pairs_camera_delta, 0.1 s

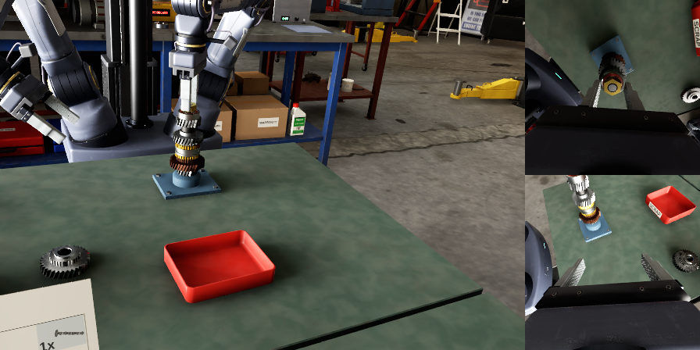R -416 -102 1033, 70 61 38, 10 44 -89, 105. L -168 -167 1121, -9 90 43, -14 42 -90, 43. Base. Camera 1362, 10 -90 -43

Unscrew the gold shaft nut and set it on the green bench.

R: position x=+0 y=+0 z=+0 | L: position x=+0 y=+1 z=+0 rotation rx=-3.2 ry=+26.3 rz=+12.9 | base forward=+0 left=+0 turn_left=+0.0
